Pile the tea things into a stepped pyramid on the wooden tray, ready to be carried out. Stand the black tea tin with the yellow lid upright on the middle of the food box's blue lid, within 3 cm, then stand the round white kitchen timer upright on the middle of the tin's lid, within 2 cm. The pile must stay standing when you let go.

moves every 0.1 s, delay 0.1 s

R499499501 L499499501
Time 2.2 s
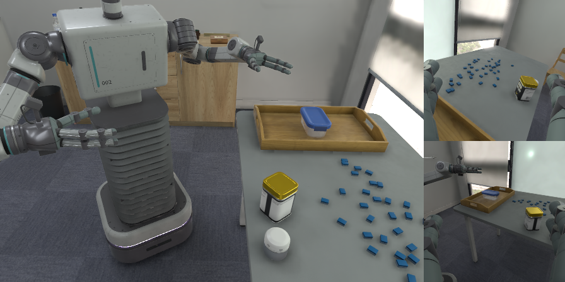C535 R439580384585507552552498414126t500425646i512574647m488574647e333620419 L559584488547507412414483452126t500575645i512426647m488426647e480607614

L501502499
L503506495
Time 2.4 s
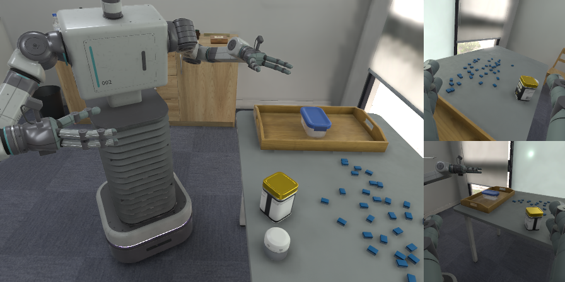C535 R439580384585507552552498414126t500425646i512574647m488574647e333620419 L559584488547507412414483452126t500575645i512426647m488426647e480607614

L506513486
R500498501 L508520477
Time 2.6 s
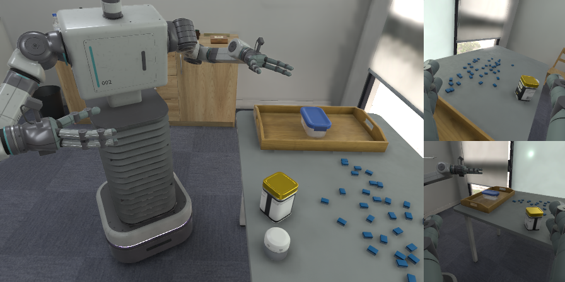C535 R439580384585507552552498414126t500425646i512574647m488574647e333620419 L560586486547507412414483452126t500575645i512426647m488426647e482607614

L507524466e538516484
L504523458502500501500
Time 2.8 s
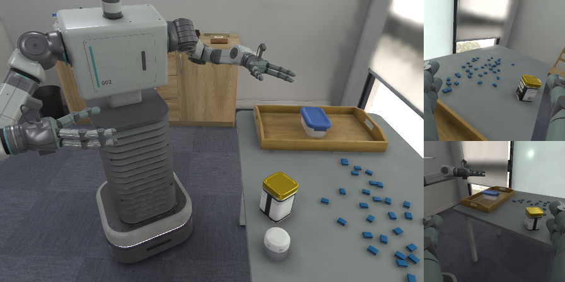C535 R439580384585507551552498414126t500425646i512574647m488574647e333620419 L561591480547507412414483453126t500575645i512426647m488426647e488607613

L500518450506500503500
L497513446511500505500
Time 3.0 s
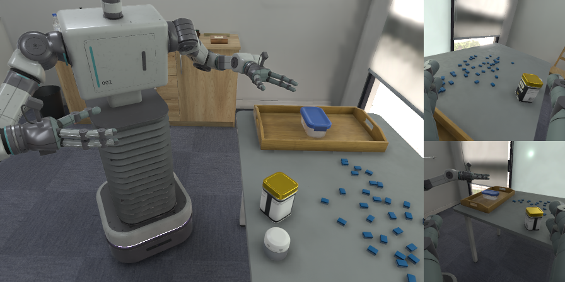C535 R439580384585507552552498414126t500425646i512574647m488574647e333620419 L562596471547509412414483453126t500575645i512426647m488426647e495614607

L494509446515500507500
L493506449517500508500
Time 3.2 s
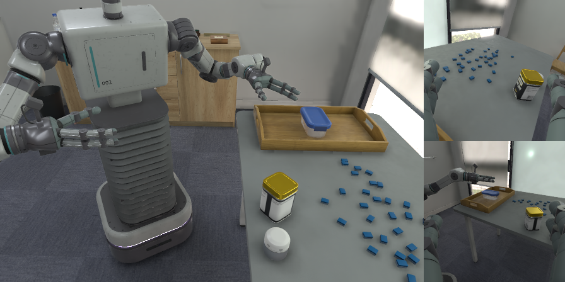C535 R439580384585507552552498414126t500425646i512574647m488574647e333620419 L560599459546518413414484451126t500575645i512426647m488426647e504624596

L491502451518500508500
L490500453518501508500e578467446
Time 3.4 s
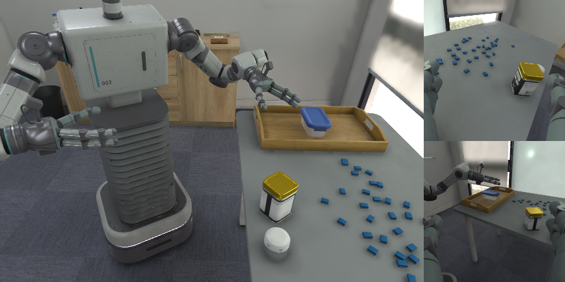C535 R439580384585507552552498414126t500425646i512574647m488574647e333620419 L559601448545530416415486449126t500575645i512426647m488426647e516626584

L490500458516500507500e573449454
L492500466514500507500e559446460
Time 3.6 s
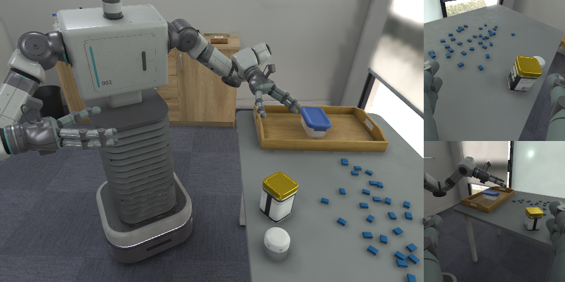C535 R439580384585507551552498414126t500425646i512574647m488574647e333620419 L556602439543543420415488448126t500575645i512426647m488426647e531621572

L494500473513500506500e537466458
L494500472512501506500e520492447
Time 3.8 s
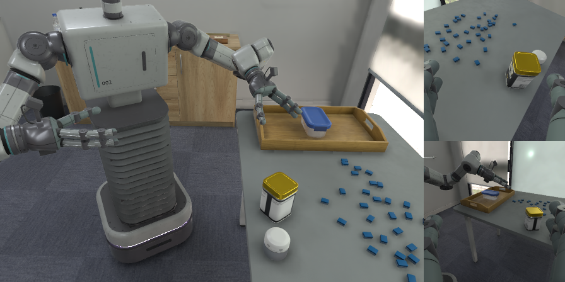C535 R439580384585507552552498414126t500425646i512574647m488574647e333620419 L555602432542552426416490446126t500575645i512426647m488426647e544609564

L492500466513501506500e510506435
L491502461514501507500e503509427
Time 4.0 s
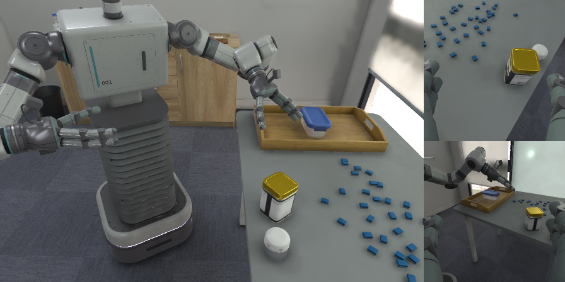C535 R439580384585507552552498414126t500425646i512574647m488574647e333620419 L554603426539560431417491445126t500575645i512426647m488426647e548606554

L490502457515501508500e498504422
L490506454516501508500e493499422
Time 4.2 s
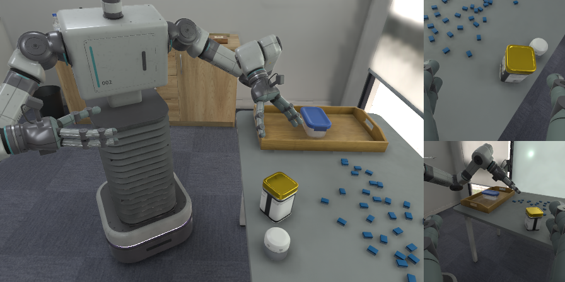C535 R439580384585507551552498414126t500425646i512574647m488574647e333619419 L552604418536569438417493445126t500575645i512426647m488426647e549608539

L490511451517501508500e490492424
L492516452516500507500e491482435
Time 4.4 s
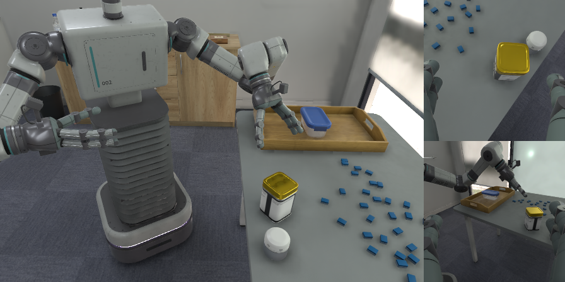C535 R439580384585507552552498414126t500425646i512574647m488574647e333620419 L550607408531579447417496444126t500575645i512426647m488426647e547608524

L495521464513500506500e491484454
L499522475509500504500
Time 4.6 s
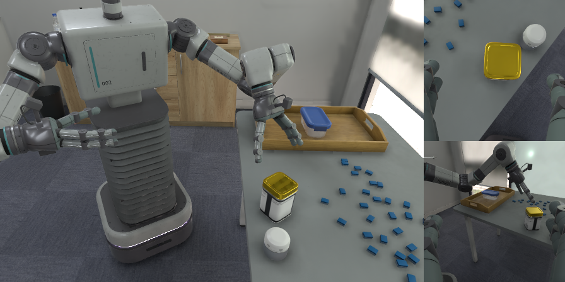C535 R439580384585507552552498414126t500425646i512574647m488574647e333620419 L548611399528586457417498444126t500575645i512426647m488426647e545605510

L501520487506500503500
L502514495503500502500
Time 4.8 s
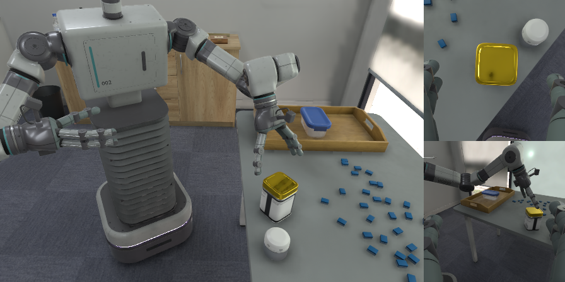C535 R439580384585507552552498414126t500425646i512574647m488574647e333619419 L547616394525589462417500444126t500575645i512426647m488426647e543602503

hold
L500502501
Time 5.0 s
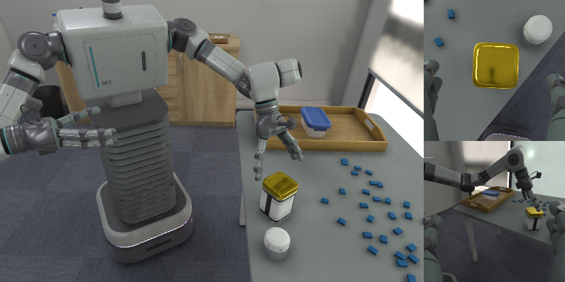C535 R439580384585507552552498414126t500425646i512574647m488574647e333620419 L548619393524590464417500444126t500575645i512426647m488426647e542602501

hold
hold
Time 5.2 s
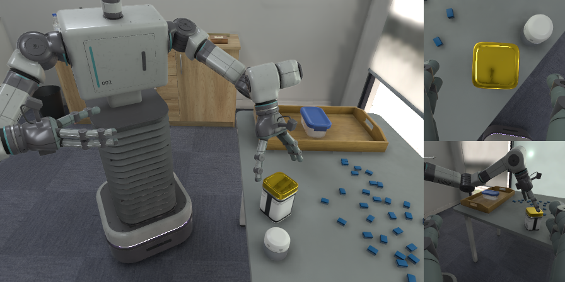C535 R439580384585507551552498414126t500425646i512574647m488574647e333620419 L548619393524590464417500444126t500575645i512426647m488426647e542603501

L500498501
hold
L500497501
L500496502
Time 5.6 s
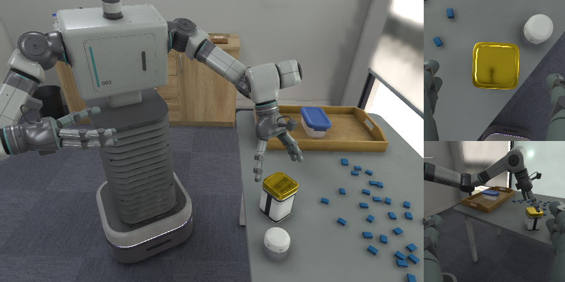C535 R439580384585507552552498414126t500425646i512574647m488574647e333620419 L548619393524590464417500444126t500575645i512426647m488426647e542603502

hold
hold
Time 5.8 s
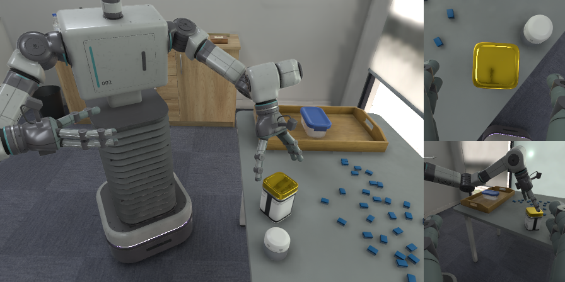C535 R439580384585507552552498414126t500425646i512574647m488574647e333620419 L548619393524590464417500444126t500575645i512426647m488426647e542603502

hold
L500505500t500495500i500505500m500505500
L501513498t500489500i500511500m500511500
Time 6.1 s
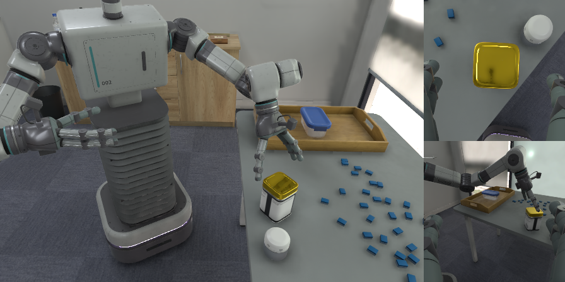C535 R439580384585507552552498414126t500425646i512574647m488574647e333620419 L548619393524590464417500444126t500575645i512426647m488426647e542603502

L503525496t500488500i500512500m500512500
L504532495t500490500i500511500m500511500
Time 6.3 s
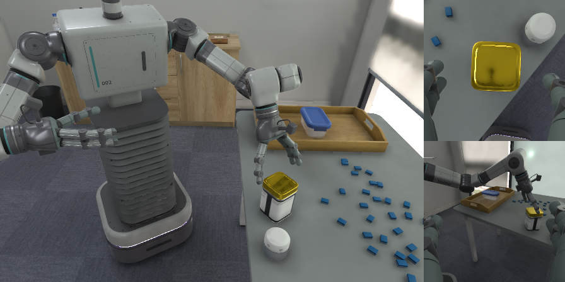C535 R439580384585507552552498414126t500425646i512574647m488574647e333620419 L548622393524590464417500444117t500568646i512434647m488434647e542603502

L503536495500500499500t500492500i500511500m500511500
L503531495t500494500i500509500m500509500
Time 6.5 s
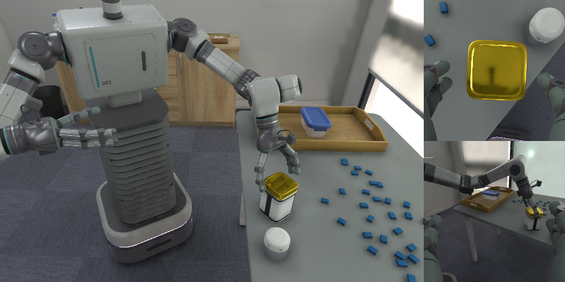C535 R439580384585507552552498414126t500425646i512574647m488574647e333620419 L549630391524590464417500444105t500562646i512440647m488440647e541605502

L502522497t500495500i500504500m500504500e493509497
L501515499t500496500i500499500m500499500
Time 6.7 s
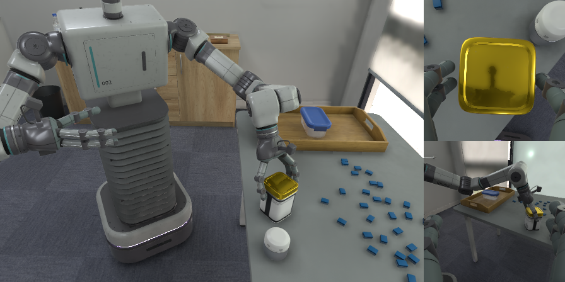C535 R439580384585507552552498414126t500425646i512574647m488574647e333620419 L550636390525590464417501444095t500558646i512446647m488446647e540607503

L500506500t500498501i500505500m500505500
Lt500502500i500502500m500502500
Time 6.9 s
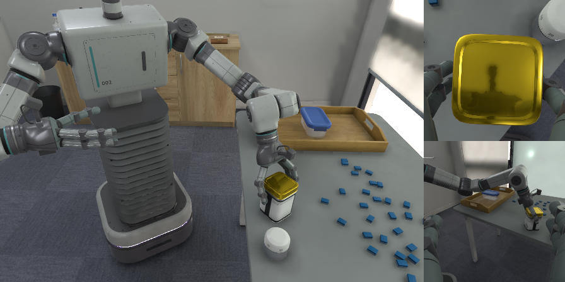C535 R439580384585507552552498414126t500425646i512574647m488574647e333619419 L550639390525590464417500444093t500556646i512445647m488445647e539609503

Lt500498500
Lt500490499i500506500m500506500
Lt500498499i500502500m500502500
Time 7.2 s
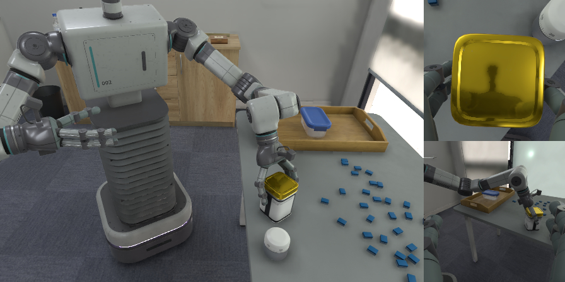C535 R439580384585507552552498414126t500425646i512574647m488574647e333619419 L550639390525590464417500444091t500556646i512448647m488448647e539609503

Lt500495500i500507500m500507500
Lt500493500i500510500m500510500
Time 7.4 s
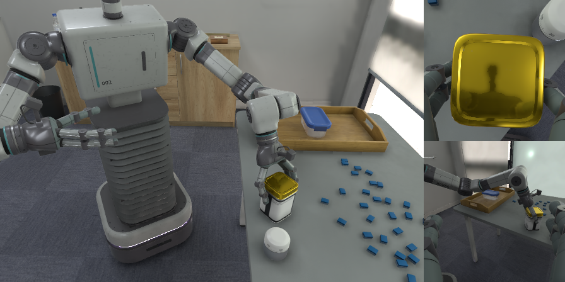C535 R439580384585507552552498414126t500425646i512574647m488574647e333619419 L550639390525590464417500444082t500550646i512451647m488451647e539609503

Lt500490500i500511500m500511500
Lt500491500i500511500m500511500
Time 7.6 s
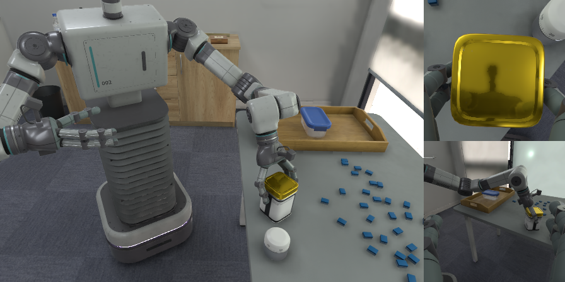C535 R439580384585507552552498414126t500425646i512574647m488574647e333619419 L550639390525590464417500444077t500549646i512455647m488455647e539609503

Lt500498500i500503500m500503500
Lt500487499i500510499m500510499
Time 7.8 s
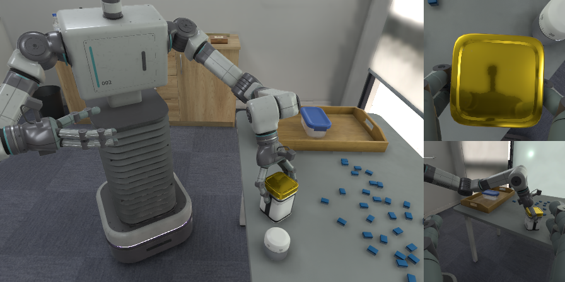C535 R439580384585507552552498414126t500425646i512574647m488574647e333619419 L550639390525590464417500444070t500546646i512459647m488459647e539609503

Lt500476496i500517497m500517497
Lt500474496i500519497m500519497
Lt500472495i500523496m500523496
hold
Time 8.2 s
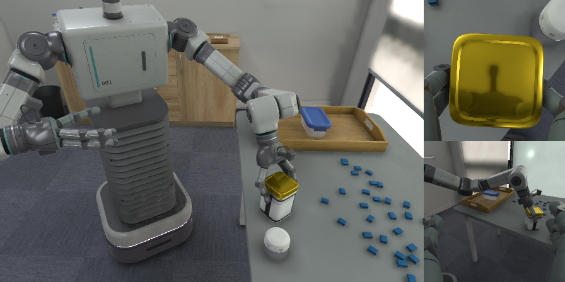C535 R439580384585507552552498414126t500425646i512574647m488574647e333619419 L550639390525590464417501444067t500544645i512460647m488460647e539609503

hold
L500492501
L500483501
L500468501500499500500
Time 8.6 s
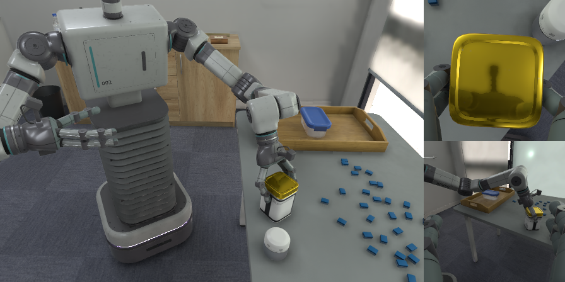C535 R439580384585507552552498414126t500425646i512574647m488574647e333620419 L550639390525590464417501444067t500544645i512460647m488460647e539609503

L499456502500498500500
L501447506500496500500
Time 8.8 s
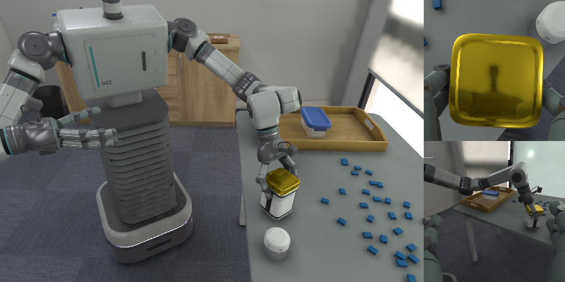C535 R439580384585507552552498414126t500425646i512574647m488574647e333620419 L550634390525590465417501444067t500544645i512460647m488460647e540607502

R499499501 L505446513500494500500e512473495
L513451526500492500500e519471509
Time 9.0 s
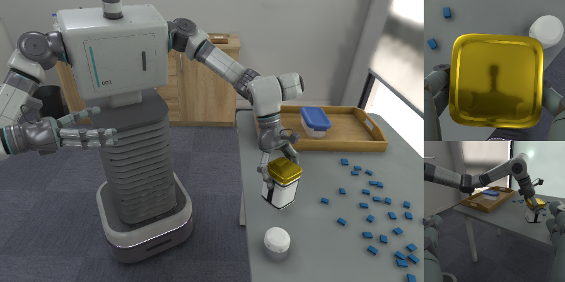C535 R439580384585507552552498414126t500425646i512574647m488574647e333619419 L550624391526590465419501442067t500544645i512460647m488460647e541603500

L519463538500490500500e521476523
L524476547500490501500
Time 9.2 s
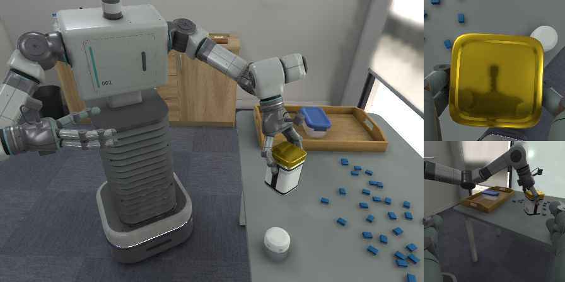C535 R439580384585507552552498414126t500425646i512574647m488574647e333620419 L553613395528590466422501437067t500544645i512460647m488460647e545597502

L525487551500490501500
L526495552500489500500
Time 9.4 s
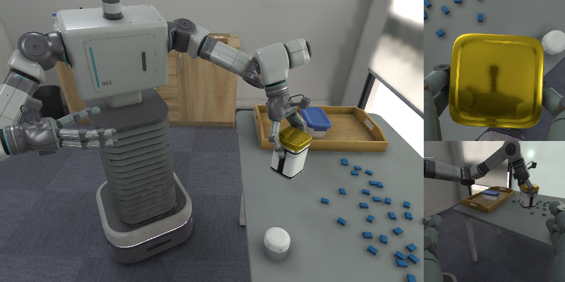C535 R439580384585507552552498414126t500425646i512574647m488574647e333620419 L558608404530590468427500432067t500544645i512460647m488460647e550593509

L526497552500488500500
L525498551501488500500
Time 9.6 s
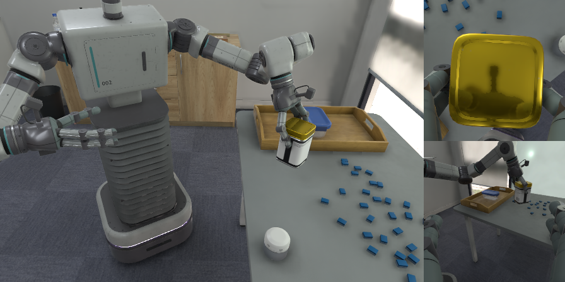C535 R439580384585507552552498414126t500425646i512574647m488574647e333620419 L564607415532590471433500426067t500544645i512460647m488460647e553593518

L526498553501487500500
L526498553500487500500
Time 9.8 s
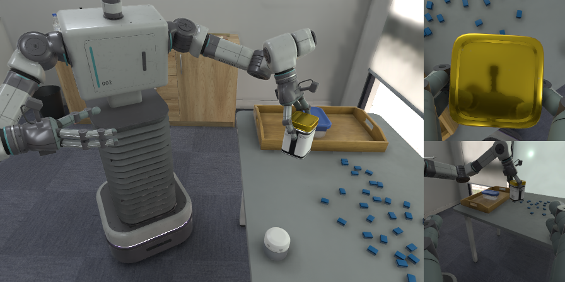C535 R439580384585507551552498414126t500425646i512574647m488574647e333620419 L570607425535590474439500421067t500544645i512460647m488460647e555592527

L526498553500488500500
L525497552500488500500
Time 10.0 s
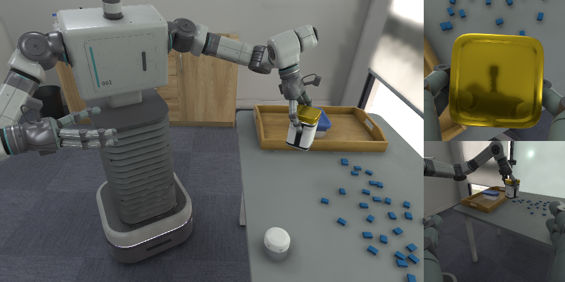C535 R439580384585507552552498414126t500425646i512574647m488574647e333620419 L576607436537590477447500415067t500544645i512460647m488460647e557589537

L525497552501487500500
L526498553501487500500
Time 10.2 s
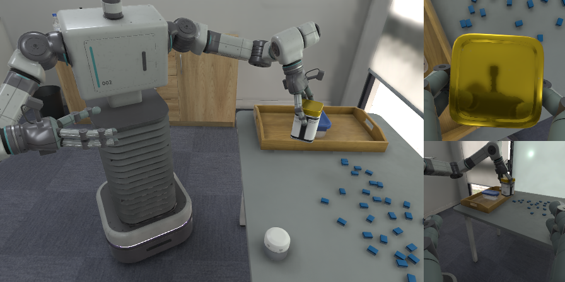C535 R439580384585507552552498414126t500425646i512574647m488574647e333620419 L582607446539590480454500411067t500544645i512460647m488460647e557586547

L526498553500488500500
L526498553500488500500
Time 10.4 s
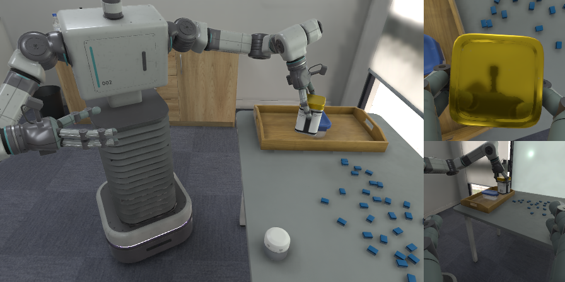C535 R439580384585507552552498414126t500425646i512574647m488574647e333620419 L588607457540590484463500407067t500544645i512460647m488460647e557580557

L526497553500488500500
L525497552500489500500
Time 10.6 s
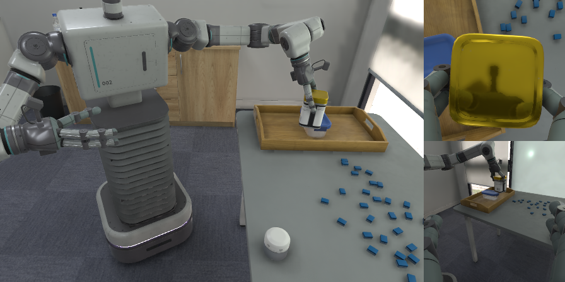C535 R439580384585507552552498414126t500425646i512574647m488574647e333620419 L594607468542590487471500404067t500544645i512460647m488460647e555570567

L525497552500490500500
L524498552500490500500
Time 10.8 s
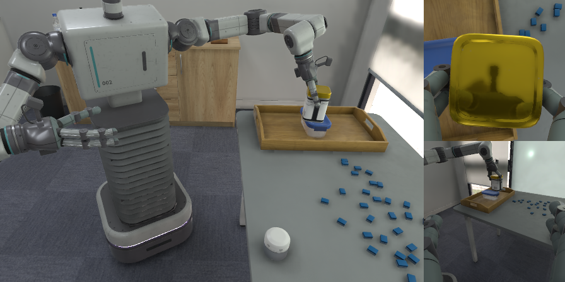C535 R439580384585507552552498414126t500425646i512574647m488574647e333620419 L600607479542590491479500402067t500544645i512460647m488460647e551557575

L525500551500491500500
L521505543500493500500
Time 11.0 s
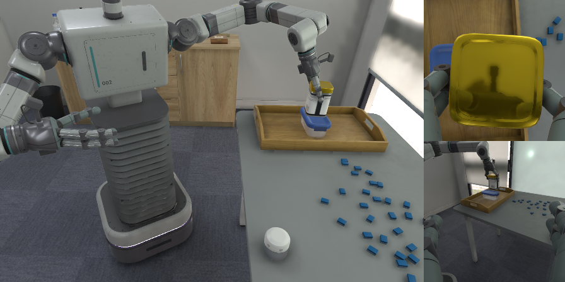C535 R439580384585507551552498414126t500425646i512574647m488574647e333620419 L606608489543590494486500401067t500544645i512460647m488460647e546547580

L515510533501495500500
L508513520501496500500
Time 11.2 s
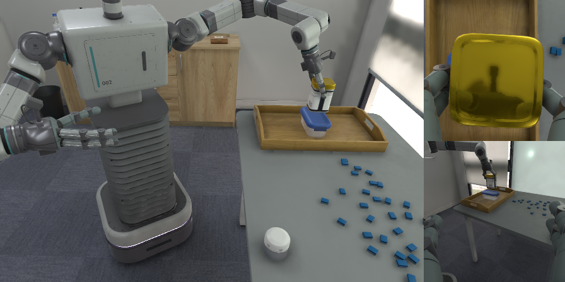C535 R439580384585507552552498414126t500425646i512574647m488574647e333620419 L611609498543590496491500400067t500544645i512460647m488460647e543542584

L503511509
L499506503
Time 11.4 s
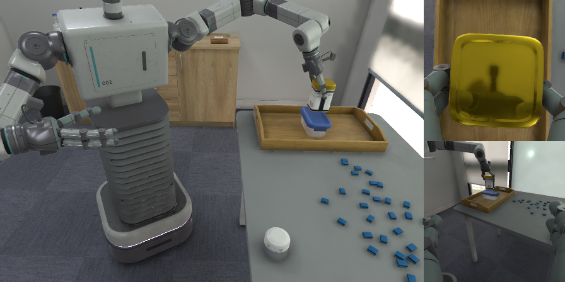C535 R439580384585507552552498414126t500425646i512574647m488574647e333620419 L614612503543590498494500400067t500544645i512460647m488460647e542541584

hold
hold
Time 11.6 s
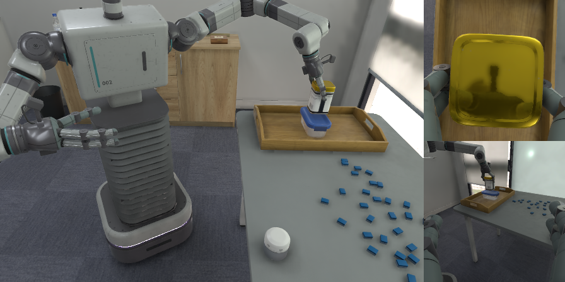C535 R439580384585507552552498414126t500425646i512574647m488574647e333620419 L614614504543590498495500400067t500544645i512460647m488460647e542541584

hold
hold
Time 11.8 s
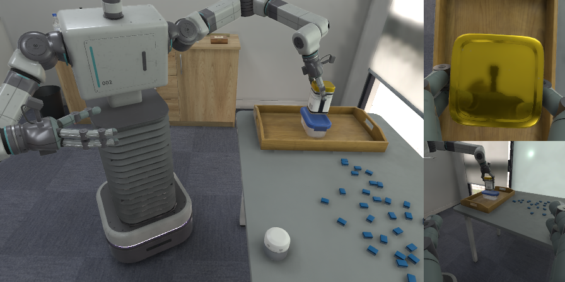C535 R439580384585507552552498414126t500425646i512574647m488574647e333620419 L614614504543590498495501400067t500544645i512460647m488460647e542541584

hold
L498497500
L497497499
hold
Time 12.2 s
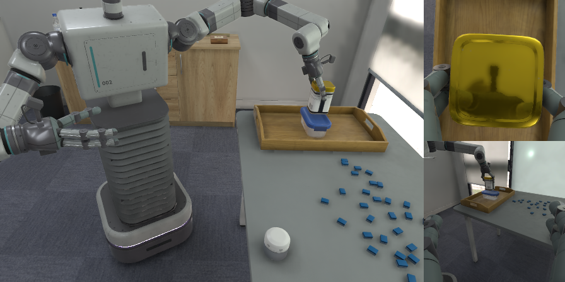C535 R439580384585507552552498414126t500425646i512574647m488574647e333620419 L614614504543590498495501400067t500544645i512460647m488460647e542541584

hold
hold
L499502500
